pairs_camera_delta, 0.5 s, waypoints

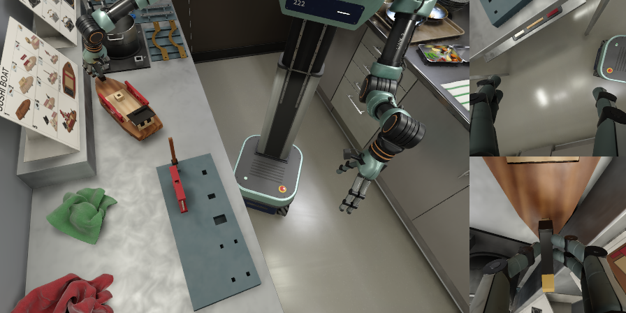R -564 -354 1167, -32 33 89, -70 55 -45, 10, tips 0 -15 144, 12 12 146, -12 12 146. L 321 92 832, -35 66 67, 15 -66 73, 126, tips 0 75 145, 12 -74 147, -12 -74 147. Base. Camera 926, 8 -56 -83

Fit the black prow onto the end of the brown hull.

R: position x=+0 y=+10 z=+14 grip=-10 thumb thumb_x=+0 thumb_y=+26 thumb_z=-14 index index_x=+0 index_y=-21 index_z=-10 middle middle_x=+0 middle_y=-21 middle_z=-10 | L: position x=+0 y=+0 z=+0 rotation rx=+0.0 ry=-0.1 rz=+0.0 | base forward=+0 left=+1 turn_left=+0.0
